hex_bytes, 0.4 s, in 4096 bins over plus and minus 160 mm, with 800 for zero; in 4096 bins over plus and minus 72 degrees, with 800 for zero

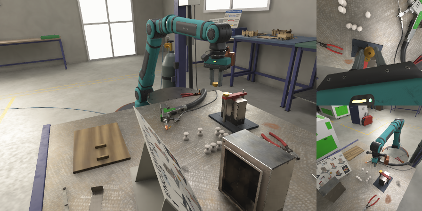R 256 320 957, 0 100 -1, -76 0 65, 29. Camera 562, -2 40 91, 100 5 0

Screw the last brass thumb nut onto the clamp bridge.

44D56386F8057FA42EFFF
